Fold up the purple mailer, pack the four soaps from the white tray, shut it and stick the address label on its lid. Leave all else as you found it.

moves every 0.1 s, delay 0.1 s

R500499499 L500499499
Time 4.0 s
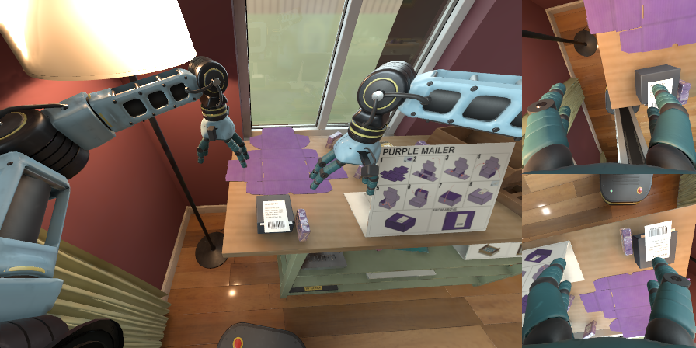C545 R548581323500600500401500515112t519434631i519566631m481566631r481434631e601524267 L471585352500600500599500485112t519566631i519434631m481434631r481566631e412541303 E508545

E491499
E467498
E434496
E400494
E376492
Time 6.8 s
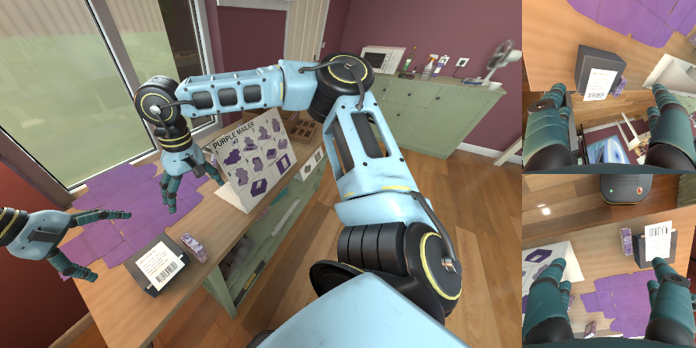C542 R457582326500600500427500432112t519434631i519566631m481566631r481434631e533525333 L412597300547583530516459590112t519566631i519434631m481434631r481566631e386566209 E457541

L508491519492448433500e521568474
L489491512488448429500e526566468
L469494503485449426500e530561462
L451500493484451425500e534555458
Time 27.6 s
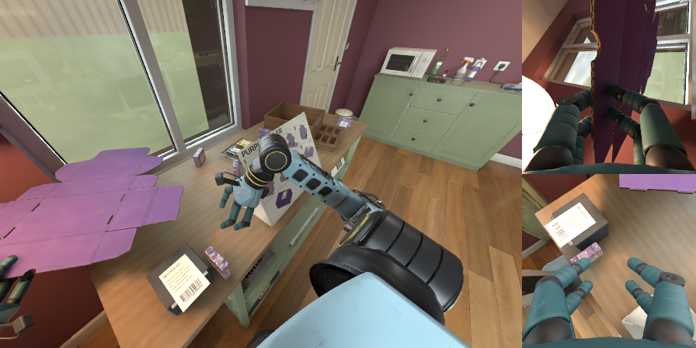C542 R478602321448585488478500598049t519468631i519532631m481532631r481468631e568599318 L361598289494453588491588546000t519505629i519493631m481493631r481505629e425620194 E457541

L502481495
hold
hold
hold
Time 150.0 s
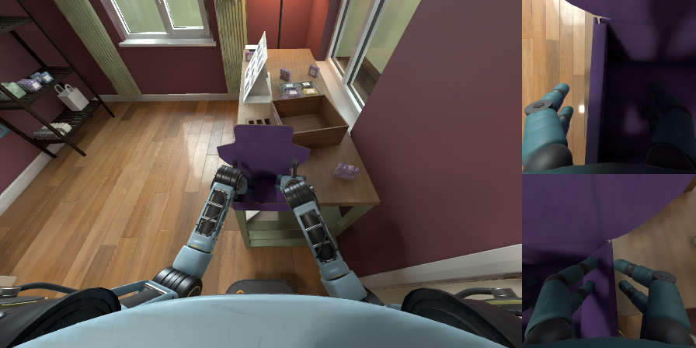C555 R528647345506572569600500492024t519477631i519517627m481523631r481470630e553621238 L476661344502593537600497502107t519562631i519438631m481438631r481562631e451618252 E500554

R500519508494498501500t500501500i500504502r500498501
R499522509t500506498i500495499m500492498r500510499
R499521506496498501500t500507498i500493499
R499518503r500511499 Lr500489504
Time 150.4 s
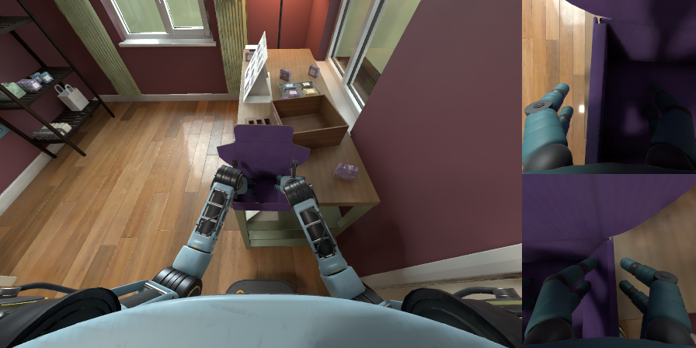C555 R528652347505575566600500493028t519478631i519522630m481522631r481467631e553621240 L476661344502593537600497503107t519562631i519438631m481438631r481562631e451618252 E500554

R500516501499499500500t500504499i500494499m500494499r500508499
R501512500t500505499i500494499m500494499r500507499
R502507500t500506499i500493499m500492498r500507499
R503506500t499507499i500493498m500491498r500508499
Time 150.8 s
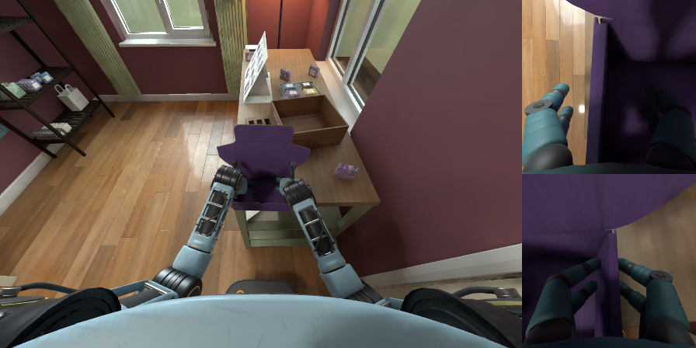C555 R527656348503576565600500494017t519483629i519516629m481516629r481476630e553620241 L476661344502593537600497503107t519562631i519438631m481438631r481563631e451618252 E500554

R504506500t499507498i500492497m500490497r500509498
Rt499508497i500491496m500489496r500511497 Lr500488503
R505506500t500509497i500490496m500489496r500512497
Rt500510497i500489496m500488495r500514496
Rt500511496i500488495m500486494r500515495
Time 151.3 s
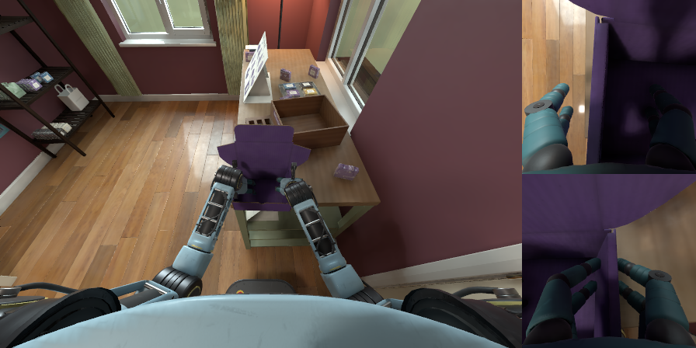C555 R528657348503576565600501495015t519483630i519514629m481514629r481476630e554621241 L476661344502593537600497503107t519562631i519438631m481438631r481563631e451618252 E500554

Lr500487503
Rt499513495i500486494m500485493r500518494
Ri500485493m500483492r500519494
Rt499514495i500484493m500482492r500520494
Rt500515494i500483492m500481491r500521493 Lr500486504
Ri500482492m500480491r500522493
Rt500516494i500481491m500479490r500524492
Rt499517493i500480490m500478489r500525491
Rt499518492i500479489m500477488r500526490
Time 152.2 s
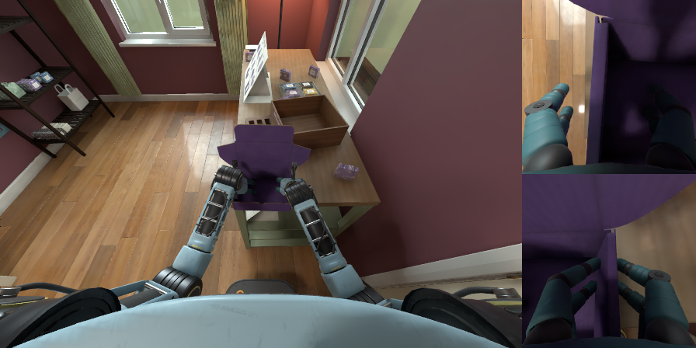C555 R528657348503576565600501495014t519484630i519513629m481514629r481476630e554621241 L477661344502593537600497503107t519562631i519438631m481438631r481563631e451618252 E500554

Ri500478488m500476487r500527489 Lr500485504
Rt500519492i500477488m500475487r500528489
Rt500520491i500476487m500474486r500529488
R504506500i500475486m500473485r500530487
